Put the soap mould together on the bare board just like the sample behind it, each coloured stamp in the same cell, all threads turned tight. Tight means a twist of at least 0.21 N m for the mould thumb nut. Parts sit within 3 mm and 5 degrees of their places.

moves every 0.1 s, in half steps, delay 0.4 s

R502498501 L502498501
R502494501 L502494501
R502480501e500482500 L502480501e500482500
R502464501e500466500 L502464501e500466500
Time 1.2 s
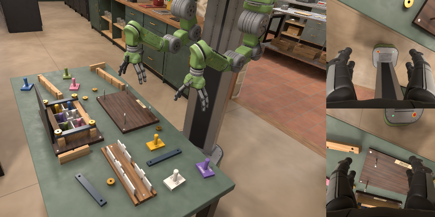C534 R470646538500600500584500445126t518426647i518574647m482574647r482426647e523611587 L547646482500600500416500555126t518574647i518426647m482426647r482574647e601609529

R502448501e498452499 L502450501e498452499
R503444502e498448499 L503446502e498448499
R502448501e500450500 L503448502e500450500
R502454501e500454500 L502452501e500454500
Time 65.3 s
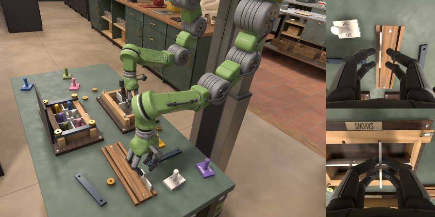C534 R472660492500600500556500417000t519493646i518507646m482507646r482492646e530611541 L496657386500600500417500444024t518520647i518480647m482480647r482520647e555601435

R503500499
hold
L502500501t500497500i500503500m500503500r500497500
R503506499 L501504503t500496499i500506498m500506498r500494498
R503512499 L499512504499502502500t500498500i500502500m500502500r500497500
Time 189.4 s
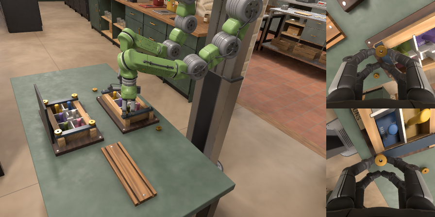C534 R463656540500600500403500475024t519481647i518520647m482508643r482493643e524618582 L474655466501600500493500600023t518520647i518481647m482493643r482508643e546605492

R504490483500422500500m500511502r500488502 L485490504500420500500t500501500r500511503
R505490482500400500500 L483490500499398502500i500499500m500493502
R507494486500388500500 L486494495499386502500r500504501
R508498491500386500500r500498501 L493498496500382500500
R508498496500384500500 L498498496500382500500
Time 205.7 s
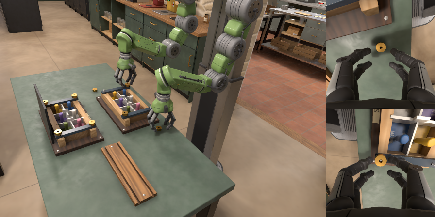C534 R461656539500600499427499432034t519475647i518525646m482524646r482475646e522616581 L512667459500600500595500532044t519530647i518470647m482470647r482530647e575623498

R504504493500466500500t500508500i500493500m500492500r500508500 L502506501t500492500i500506500m500507500r500493500
R504500498499486502500t500511500i500489500m500488500r500512500 L502502501500498500500t500489500i500512500m500511500r500488500
Rt500505500i500490500m500495500 Lt500495500i500505500m500505500r500494500
R502498501t500500499i500496501m500495500r500505500 L502498501500500500500t500494498i500510497m500509497r500491497
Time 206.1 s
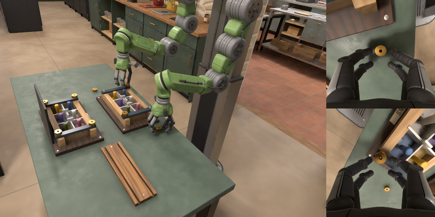C534 R458656537500600500475500403036t519474647i518526646m482526647r482474646e520613579 L512672459500600500595500531036t519526646i518474646m482475646r482526646e576623499

Rt500507498i500494498m500494498r500505498 Lt500485493i500523490m500520491r500480491
R502500501500502500500t500517494i500481492m500481492r500517492 Lt500476487i500535481m500532482r500469482
R505500503500510500500t500525489i500470484m500471485r500527485 Lt500476487i500534481
R507498504500518500500r500524487 Lt500474488i500536481m500522488r500478488
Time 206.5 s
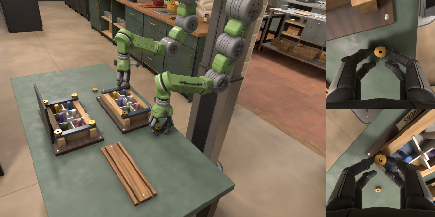C534 R459656536499600500491500400022t519481647i518519647m482517647r482483647e520613579 L512673459500600500595500532023t519519647i518479647m482482646r482518647e576623499

R508498503500520500500t500522490i500471486m500483491r500517491 Lm500521489r500479489
R506498502500522500500t500520492i500474488m500486493r500514493 L502496501i500537480
R507498504498528499500t500518493i500475489m500487494r500513494 L503480502t499476488i500536481
R507498504498534499500i500476490m500489495r500512495 L503462502t499477489i500534482m500519489r500481489
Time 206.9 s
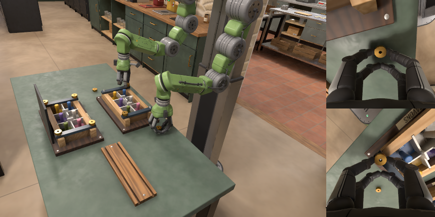C534 R459656536499600500488500401019t519483647i518518646m482505642r482494642e520613580 L512674459500600500595500531019t519516645i518482645m482495640r482505640e576623499

R507498504500534500500t501516493i500477490m500490495r500511495 L501444503500498500500t499479490i500533484m500517490r500482490
R505498503500528500500t501515494i500479491m500491496r500509496 L498434506t500480491i500531485m500516491r500484491
R502498504500520500500t502514495i500481492m500492497r500508497 L492438516500494500500i500530486m500515492r500485492
R501498503500512500500t502513495i499482493m500493497r500507497 L486450524500492500500t500481491
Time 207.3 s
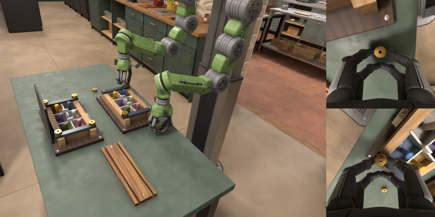C534 R459656537499600500472500404018t518483647i518518646m482505642r482494642e521614580 L512672460500600500595500532018t519516646i518481646m482495641r482505641e576623499

R502498501500510500500i499482493m500494497r500506497 L484458530500490500500t500481492i500529487m500514493
Rt501512496i499484494m500495498r500505498 L478456543502484501500r500486493
R503498502500504500500i499485494r500504498 L468450565503476499500
Rt501512496i499485494m500496498 L464452575501474498500
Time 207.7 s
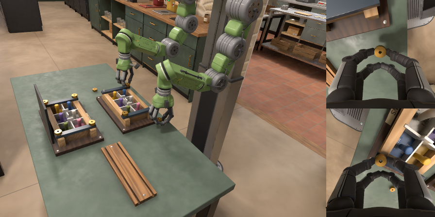C534 R460656538500600500454500411018t517483647i518518646m482506643r482494643e521615580 L511660461500600499594500533019t518516646i518481646m482495641r482506642e574623498

Rt501511496i499486495r500503499 L467464567500478500500t500482492i500527488m500513493r500487493
Rt501509497i499486495m500497499r500503499 L476484546501484503500m500512493
Ri498486495m500498499r500502499 L487500523i500526489m500512494r500488494
Ri498487495r500502499 L497508508e497502501
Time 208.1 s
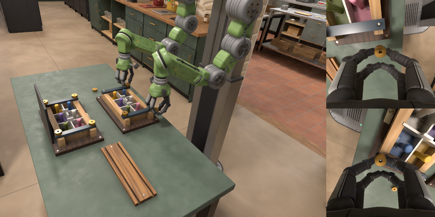C534 R460656538500600500451500413019t518483647i518518646m482506643r482494643e521615580 L506652470500600500590500544019t519517646i518482646m482495642r482506642e572617499

Rt501508497i498488496m500499499r500501499 L502512501t500483493m500511494e502502501
Ri498488496 L502512501e503502499
Ri498488496 L502510501e500502500
Rt501509497i498487496 L502504501e500500500
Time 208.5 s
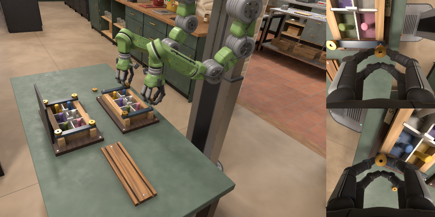C534 R460656538500600500451500413019t518483647i518519647m482506643r482493643e521615580 L501648480500600500584500555019t519517646i518482646m482495642r482506642e569613501

Ri498487495m500498499r500502499 L503502499500498500500e498500499
Rt501509496i498486495m500497499r500503499 Li500525490r500489495e498500499
Ri498486495
Ri497486495
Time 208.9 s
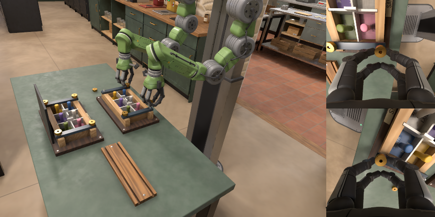C534 R460656538500600500451500413020t518483647i518519647m482507643r482493643e521615580 L501650480500600500584500554019t519517646i518482646m482495642r482506642e570613501

Rt501510497i497485495m500497499r500503499
Rt501511496i497483494m500495498r500505498 Lt499484493i500524489m500510495r500490495
Rt501512496i497483494r500506498 L501498503
Rt501511496i497483494r500505498
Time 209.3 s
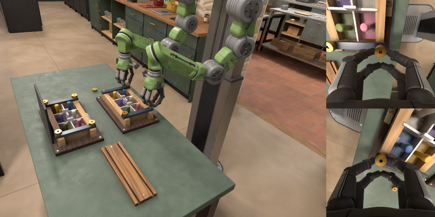C534 R460656538500600500451500413019t518483647i518519647m482507643r482493643e521615580 L501651480500600500583500555019t519517646i518482646m482495642r482506642e570613501

Ri497484494m500496498r500504498 Lt500484493m500509495
Rt501510496i497485494
Ri497486495m500497499r500503499
Rt501507497i498489496m500498499r500502499
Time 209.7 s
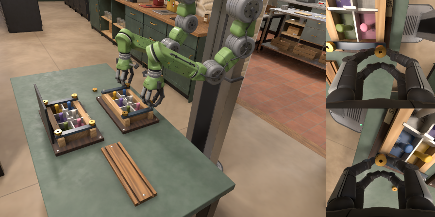C534 R460656538500600500451500413019t518483647i518518647m482506643r482494643e521615580 L500651480500600500584500555019t518517646i518482646m482495642r482506642e570613501

Rt500502499i499496499m500499500r500501500
Rt500499500i500501500m500501500r500499500
Rt500499500i500501500m500501500
Rt500498500i500502500m500502500r500498500
Rt500498500i500502500m500503500r500497500
Rt500495500i500506500m500508501r500492501
Rt501495500i500507500m500513502r500488502
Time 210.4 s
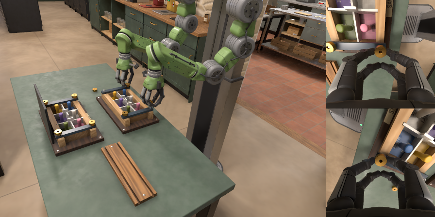C534 R460656538500600500451500413022t518482647i518520647m482507644r482493643e521615580 L500651480500600500584500555019t518517646i518482646m482495642r482506642e570613501

Ri500504500m500512503r500488503
Ri500500499m500509502r500491502
Rm500506501r500494501
Ri500498500
hold
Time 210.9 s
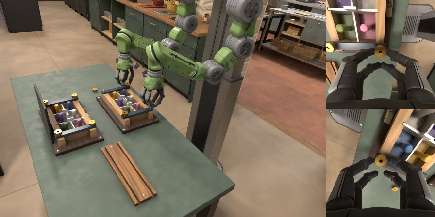C534 R460656538500600500450500413034t518476647i518526647m482516645r482484645e521615580 L500651480500600500584500555019t518517646i518482646m482495642r482506642e570613501

hold
R506496495500478500500t500498499i500501500m500502500r500498500 L503498502500494500500
R510492490500452500500 L505500503500488500500
R515490488500420500500t500499500e499496497 L508502503500482500500e508494503
R518490491500400500500 L508506503500480500500
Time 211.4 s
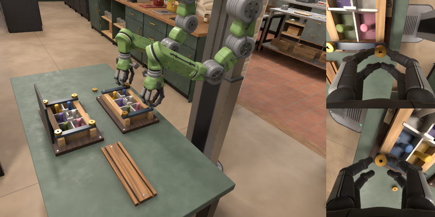C534 R460656538500600500450500413033t519475647i518525646m482524646r482476646e521615580 L500651480500600500584500555019t518517646i518482646m482495642r482506642e570613501

R518494495500388500500 L506512502500486500500
R513498499500388500500 L503518502
R507498500500386500500 L502518501
R504498501500386500500 L502514501
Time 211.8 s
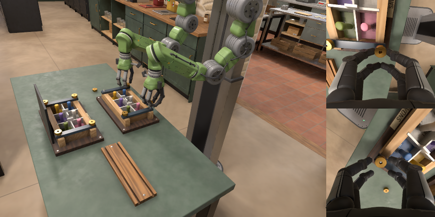C534 R461655537500600500479500402036t519474646i518526647m482526646r482475646e522614580 L501651481500600500579500561019t518517646i518482646m482495642r482506642e571613502

R503498502500386500500
R503500502500388500500 Li499525489m500510495r500489495
R504500501500388500500
R503498499499388502500
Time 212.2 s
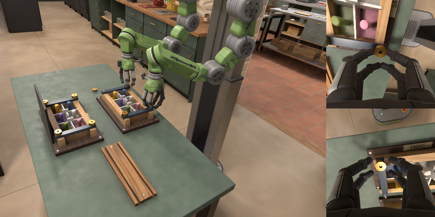C534 R464654536500600500555500416036t519474647i518526647m482526646r482474646e523612581 L501654481500600500575500566019t518517646i518482646m482495642r482506642e572614502

R503498499499386502500
R502498501499386502500
R503498502502386501500
R504498501502388501500
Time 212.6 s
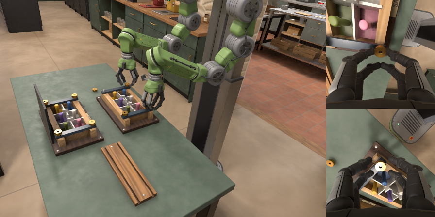C534 R464655536500600500598500481036t519474647i518526647m482526646r482474646e524609581 L501655481500600500575500566019t518517646i518481646m482495642r482506642e572615502

R508498498500388500500
R516498498500388500500
R519498504499386502500
R520500509499386502500 Li499525489r500490495
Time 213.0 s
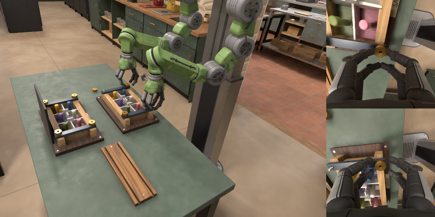C534 R464654536500600500582500558036t519474647i518526647m482526646r482474646e525606582 L501655481500600500575500566019t518517646i518481646m482495642r482506642e572615502

R515500513500386500500 Li499525489
R509504516500390500500 Li499525489
R502506516500410500500 Li499525489
R498508511500434500500t500504500i500497500m500498500r500502500 Li499525489
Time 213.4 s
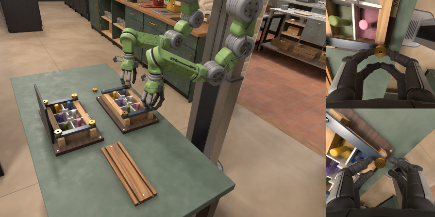C534 R466654536500600500516500599036t519474647i518526647m482526646r482474646e527603583 L501655481500600500575500566019t518517646i518481646m482495642r482506642e572615502

R499504504500462500500t500509500i500492500m500492500r500508500 Li499525489
R502502501t500511500i500489500m500489500r500511500 Li499525489
Rt500506500i500495500m500490500r500510500 Li499525489
R502498501t500501500m500495500r500505500 Li499525489
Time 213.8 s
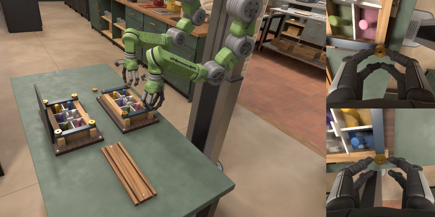C534 R468655538500600500445500583036t519474647i518526647m482526646r482474646e529600585 L501655481500600500575500566019t518517646i518481646m482495642r482506642e572615502

Rt500506498i500493498m500496499r500504499 Li498525489
Rt500514494i500481493m500486494r500514494 Li498525489
R503500499500512500500t500521491i500473488m500477489r500522489 Li498525489
R504498498500530500500t500519492i500475489m500482491r500518491 Li498525489
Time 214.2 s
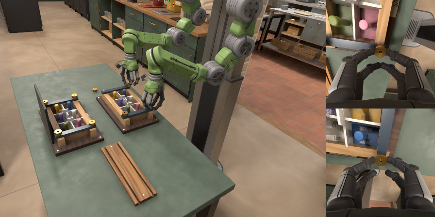C534 R467656539500600500431500573021t519482647i518519647m482517647r482483646e529600585 L501655481500600500575500566019t518517646i518481646m482495642r482506642e572615502

R506498495502552501500t500517493i500478490m500491495r500509495 Li498525489
R508498491502568501500t500515494i500480492m500493497r500507497 Li498525489
R507498493499562502500t501514494i500482492m500495497r500505497 Li498525489
R504498493499548502500i500482493m500495498r500505498 Li498525489
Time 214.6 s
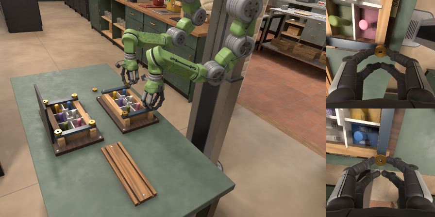C534 R467656539500600500434500575019t518483647i518518647m482506643r482494642e529600585 L501655481500600500575500566019t518517646i518481646m482495642r482506642e572615502

R503498495500540500500t502514495m500496498r500504498 Li498525489
R502498494500540500500i499481493m500495498r500505498 Li498525489
R496498495499534502500i499481493 Lt500485494i498526488
R495498497499528502500 Li498526488
